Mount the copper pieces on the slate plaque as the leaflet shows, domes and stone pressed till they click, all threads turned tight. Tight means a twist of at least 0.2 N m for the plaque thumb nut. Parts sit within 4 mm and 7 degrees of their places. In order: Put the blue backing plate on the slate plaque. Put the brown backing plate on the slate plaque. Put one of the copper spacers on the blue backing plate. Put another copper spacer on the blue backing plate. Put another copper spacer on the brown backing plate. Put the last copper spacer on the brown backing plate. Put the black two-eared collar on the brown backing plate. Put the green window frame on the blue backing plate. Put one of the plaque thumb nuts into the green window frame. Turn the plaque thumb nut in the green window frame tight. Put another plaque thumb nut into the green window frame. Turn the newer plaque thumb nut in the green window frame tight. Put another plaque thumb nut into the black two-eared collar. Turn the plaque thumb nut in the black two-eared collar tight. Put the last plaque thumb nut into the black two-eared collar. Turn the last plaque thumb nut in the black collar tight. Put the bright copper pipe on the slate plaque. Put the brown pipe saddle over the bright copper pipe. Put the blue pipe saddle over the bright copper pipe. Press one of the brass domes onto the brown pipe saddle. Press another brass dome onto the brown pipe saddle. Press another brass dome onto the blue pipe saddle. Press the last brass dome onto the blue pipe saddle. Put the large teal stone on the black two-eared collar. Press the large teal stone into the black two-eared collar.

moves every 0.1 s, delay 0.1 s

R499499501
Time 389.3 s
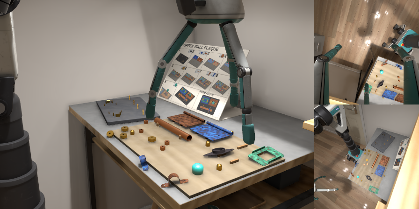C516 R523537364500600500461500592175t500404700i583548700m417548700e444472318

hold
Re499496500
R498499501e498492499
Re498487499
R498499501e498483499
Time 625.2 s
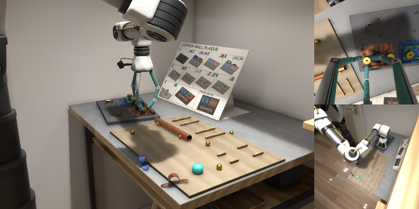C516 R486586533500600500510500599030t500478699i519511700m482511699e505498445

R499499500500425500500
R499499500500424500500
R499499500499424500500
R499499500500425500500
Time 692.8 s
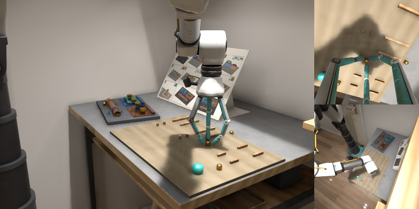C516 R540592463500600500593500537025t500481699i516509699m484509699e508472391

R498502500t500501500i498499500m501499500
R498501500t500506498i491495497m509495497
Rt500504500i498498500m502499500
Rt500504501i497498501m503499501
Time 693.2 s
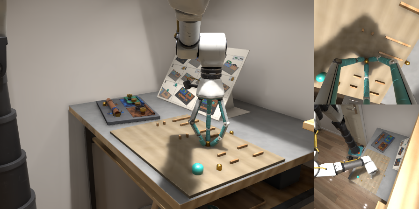C516 R540593463500600500593500537012t500487699i510506698m489506698e508473391

Rt500501500i498499500m502499500
Rt500506496i489494495m511494495
Rt500512494i482490491m518489491
Rt500513494i482490491m518489491
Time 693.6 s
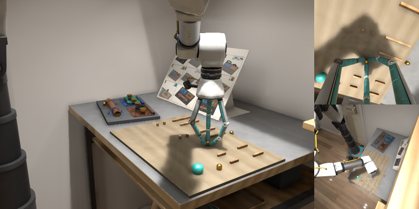C516 R540593463500600500593500537009t500489698i509504698m490506698e508473391

Rm517490492
Rt500512496i483492492
hold
R499498500m518489492
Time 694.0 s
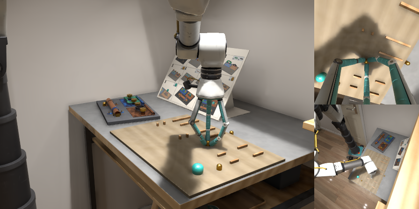C516 R540593463500600500593500537008t500489698i508504698m490506698e508473391

hold
hold
R498486501500499500500i483493493
R495475504500498500500
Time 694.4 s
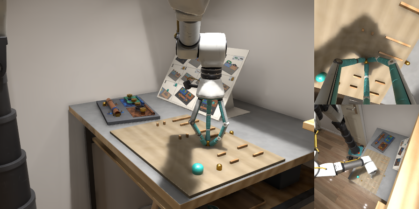C516 R540592463500600500593500538008t500489698i508504698m490505698e508472391

R484466518500494500500
R472467533500490500500
R459475548500486500500
R453483557500484500500e512505534
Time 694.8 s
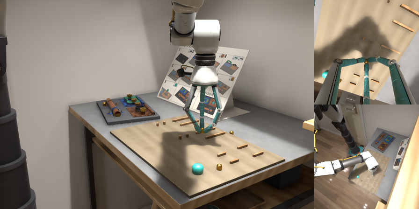C516 R535583470500600500589500545008t500489698i508504698m490505698e508471390

R448491561499483500500e513508542
R447496563499483500500i482494493e513510549
R447498564500482500500e511512554
R446499563500482500500
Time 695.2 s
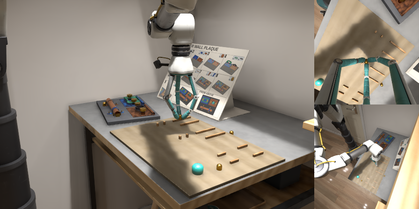C516 R515580493500600500577500564008t500489698i508505698m490505698e513474409

R447498564501482500500
R447498564501483500500
R447499563500483500500e498513564
R446499563500482500500e494511568
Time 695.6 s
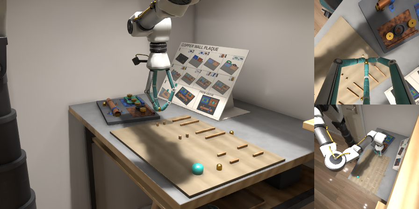C516 R498580515500600500562500578008t500489698i507505698m490505698e514479430

R446499563500482500500e490509568
R447498563501482500500e486508568
R447498563501482500500e481508568
R447499563501482500500e476507569
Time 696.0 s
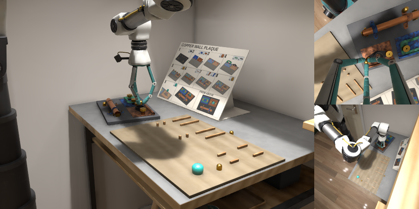C516 R480580537500600500544500590008t500489698i507505698m490505698e509482454

R446500564501482500500t500511497m519489491
R447501563501483500500
R450505559501485500500
R456509552500488500500
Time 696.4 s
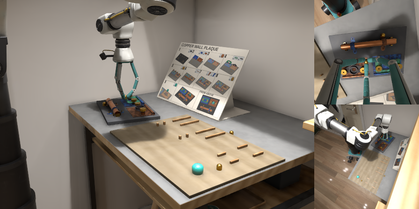C516 R464581555500600500527500596008t500489698i507505698m490505698e501484472

R469515536500492500500e470509537
R482518520
R492514508m520490491
R497507502
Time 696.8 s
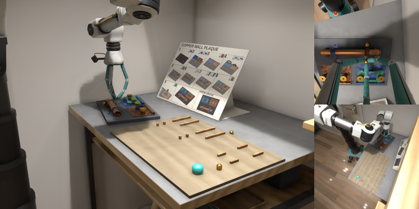C516 R454586567500600499519501598008t500489698i507505698m490505698e490487486

hold
hold
hold
R498500499502500497500
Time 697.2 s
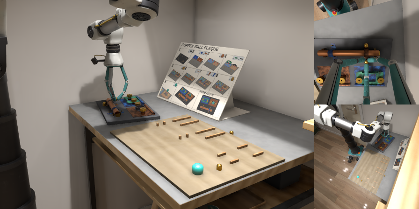C516 R454587567500600500519500598008t500489698i508505698m490506698e489488487

R497501498504500495500
R497502498504500495500
R498504499
R499504500
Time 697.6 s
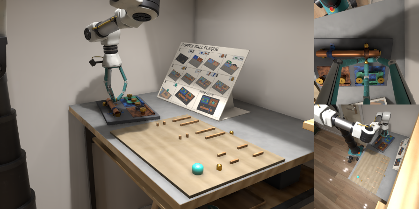C516 R454588567505600504519495598008t500489698i508505698m490506698e490489486

R499505500
R498505500
R498505500
R499506500
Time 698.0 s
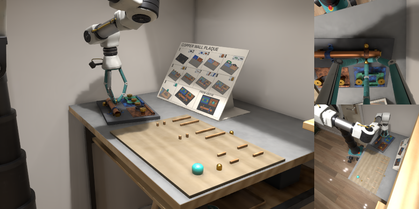C516 R454590567505600504519495598008t500489698i507505698m490506698e489490486

R499507500
R498508500
R498508500
R498509499
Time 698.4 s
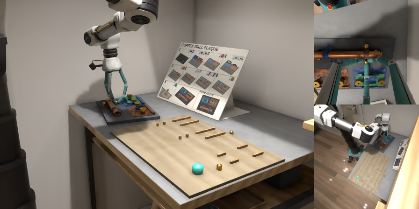C516 R454592567505600504519495598008t500489698i507505698m490505698e488491486

R499507499
R499503499
R499499500t499509497i484492494m521491491
R498496500
